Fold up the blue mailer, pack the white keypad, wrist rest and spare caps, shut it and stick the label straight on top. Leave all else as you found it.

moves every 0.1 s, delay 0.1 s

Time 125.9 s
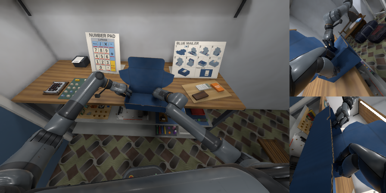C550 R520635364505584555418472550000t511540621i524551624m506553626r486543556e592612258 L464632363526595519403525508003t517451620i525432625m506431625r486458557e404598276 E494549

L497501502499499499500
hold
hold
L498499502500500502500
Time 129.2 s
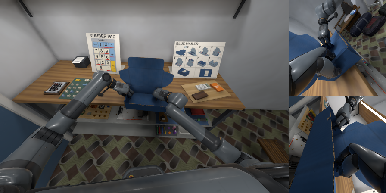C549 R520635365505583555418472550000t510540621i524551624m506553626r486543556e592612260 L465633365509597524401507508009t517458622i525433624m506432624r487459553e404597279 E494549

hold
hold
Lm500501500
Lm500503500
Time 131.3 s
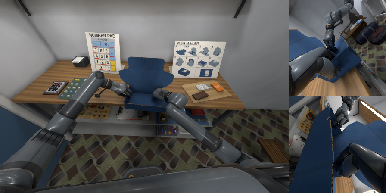C550 R520635364505584555418472550000t510540621i524551624m506553626r486543556e593612258 L465632363528595517404527508002t518452619i525434624m506432625r487458557e405599276 E494549

hold
hold
L499502502500500501500
L500503502500500503500
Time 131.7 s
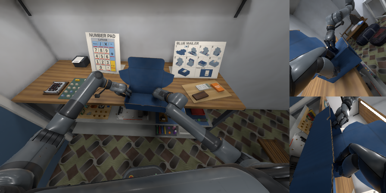C550 R520635364505584555418472550000t510540621i524551624m506553626r486543556e593612258 L464632363529594516404528508002t518452620i525434624m506432625r487458557e405599277 E494549

L500504502500499505500
L500506502500499507500
L500508502499500507500
L500510502499500507500
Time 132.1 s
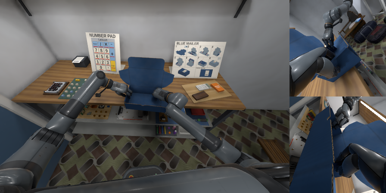C549 R520635364505583555418472550000t510540621i524551624m506553626r486543556e592612259 L464632364522596518402521508002t518452619i525433625m506432625r487458556e405598278 E494549

R500514502 L501511502499500507500
L501512502498500506500
L500513502
R501514502 L500513502
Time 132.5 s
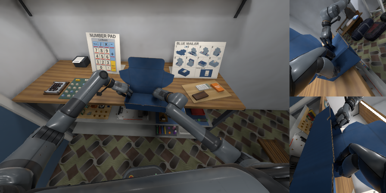C549 R520635364505583555418472550000t510540621i524551624m506553626r486543556e592612259 L465632364515597518401514508003t518452620i525433625m506432625r487459555e405597279 E494549

hold
hold
L501516502t502486493i499513496r500498501
L502520502t501491496i499510497m500512496e501500501
L502524501t501495498i499508498m500510497
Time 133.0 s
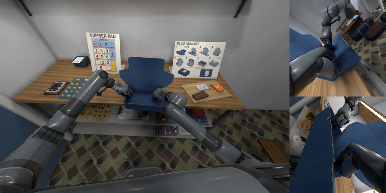C549 R520635364505583555418472550000t510540621i524551624m506553626r486543556e593612259 L465632364515597518401514508003t518452620i525433624m506432625r487458555e405597279 E494549

L502527501t501497499i499506498m500508497
L502528501t500498500i500505499m500507498
L502529501t500499500m500506498
Lt500499500i500503500m500505499
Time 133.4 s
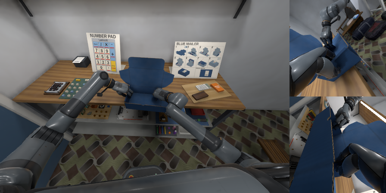C549 R520635365505583555418472550000t510540621i524551624m506553626r486543556e593612260 L465633365516597520401515508005t518455621i525434624m506433624r486458554e404597280 E494549

L501528501495501504500r500499503
Lt500499500m500504499
hold
Li500502499
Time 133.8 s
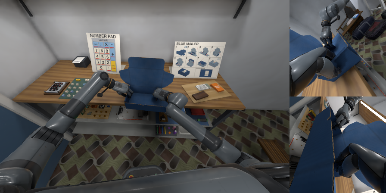C549 R520635365505583555418472550000t510540621i524551624m506553626r486543556e593612260 L465633365516596522401515508006t517457622i525435625m506433624r486458553e404597280 E494549

Lt500499499
Lm500503499
hold
R499514503 L500528500t500499500r500500501
Li500501500m500501500
L500529500t500501500i500499500m500499500r500500501
Lr500500501
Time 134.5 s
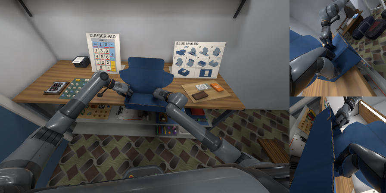C549 R520635365505583555418472550000t510540621i524551624m506553626r486543556e592612260 L465633365516596522401515509007t517458622i525435624m506434624r486459552e404597279 E494549

hold
Lt500499500r500499501
Lt500499500r500500501
Lr500499503
L498529500493500503500
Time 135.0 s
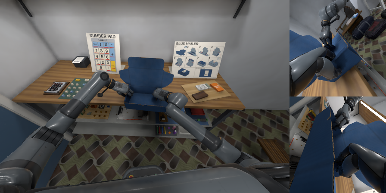C549 R520635365505583555418472550000t510540621i524551624m506553626r486543556e592612260 L466633365516596522401514509010t517459622i525433624m506432624r486459551e404597279 E494549

L498528500t500505501m500502500r500501512
L498526500i500498500m500499500r500501515
L498524501t500510502i500505501m500506500r500500512
L500520501t500507501m500508500r500497510
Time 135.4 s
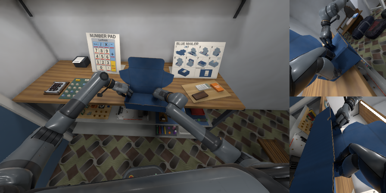C549 R520635365505583555418472550000t510540621i524551624m506553626r486543556e593612260 L465633365516596522401514508014t517463623i525432624m506431625r487463557e404597279 E494549

L501516501i499509500m500511499r500497509
R501514502 L501514501i499510499m500512498r500496509
L500512502i499511498m500513496r500495509
L500512502m500514496
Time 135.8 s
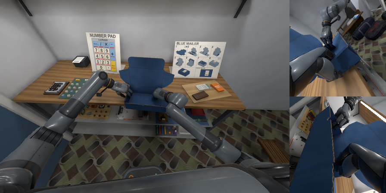C549 R520635364505583555418472550000t510540621i524551624m506553626r486543556e593612259 L465632364516597520401515507021t517469624i525432627m506431627r487464562e404596279 E494549

R500514502 L498512502i499510497m500513495r500495507
Lm500512495r500495507
Li499508497m500512494
Li499509497
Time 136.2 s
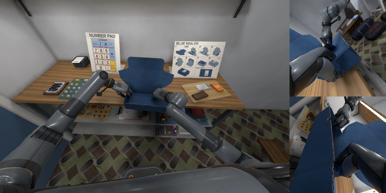C549 R520635364505584555418472550000t510540621i524551624m506553626r486543556e592612259 L465632364516597519401514508017t517469624i525436626m506435627r487459567e404596279 E494549

Lt499508499i499509496
Lt497513501i499508497m500508497r500498503
Lt497517501
Lt497517501i499507498
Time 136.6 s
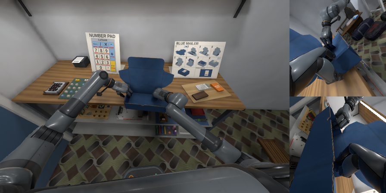C549 R520635364505584555418472550000t510540621i524551624m506553626r486543556e592612259 L465632364516597519401514508027t515479624i525435625m506434626r487458567e404596279 E494549

Lt497517500r500499504
Lt497517499
Lt497517497m500506497r500500503
Lt498517496
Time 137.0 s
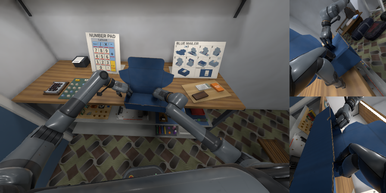C549 R520635364505583555418472550000t510540621i524551624m506553626r486543556e592612259 L465632364515597519401514508049t512500624i525435625m506434626r487458567e404596279 E494549

Lt498516495
Lt499512496
Lt499510496
Lt499508496r500500502
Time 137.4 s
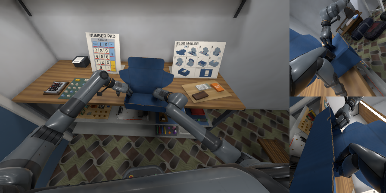C549 R520635364505583555418472550000t510540621i524551624m506553626r486543556e592612259 L465632364515597519401514508067t509518619i525435625m506434626r487458567e404596279 E494549

hold
Rt509522491i499485494m500483491
Rt509518493i499488495m500485492 L496509502497500503500t499504497i499506498
Rt508515495i499489496m500486493 L497506502497500504500
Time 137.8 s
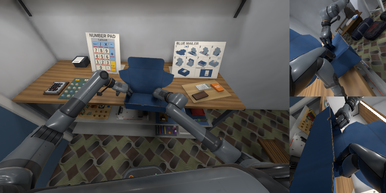C549 R520635364505583555418472550000t510540621i524551625m506553626r486543556e592612259 L465632364515597519401513508073t509525616i525435625m506434626r487458567e404596279 E494549

Rt508514496i499490496m500487493 L498502503497500505500t500502499r500500501
R500514502t507512496i499491496m500488494 L500498502498499505500t500499501
Rt507511497m500489494 L500498498499495505500
Rt507511497i499492497 L500498493500490505500t500501499r500499501
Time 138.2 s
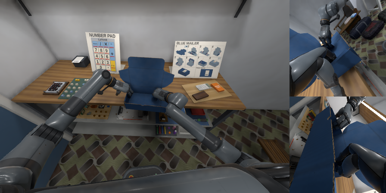C550 R520635364505584554418472550000t511539622i524551625m506552626r486543556e592612258 L466631363509598517401508507072t508525615i525436625m506435625r487458568e404595280 E494549

Rm500490495 L499499486500487505500t500503498
Rt506511497i499493497 L499500482500486504500t500502499
Rt506511497 L500501484500483503500i500503499
L501502487501479502500i500502500
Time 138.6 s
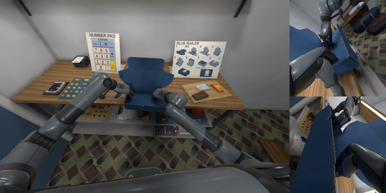C550 R520635364505584554418473550000t512538622i524550624m506552626r486543556e593612259 L466630357499598519401501487073t508527614i525439624m506435625r487457568e400597274 E494549

Rt506510497m500491496 L502502489501476502500t500501499i500500501
L503503490500474501500i500502499
Rt505510497 L504502493501472500500i500502499
L504502496501472500500
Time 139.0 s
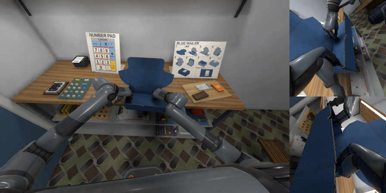C550 R520636364505584554418473550000t512538622i524551624m506552626r486543556e593612258 L467630352490598518412499453073t508528613i525441623m506435625r487457568e398601266 E494549

L504502498500472499500
L504502499499471499500
L505502500499471500500
L505502501500472500500
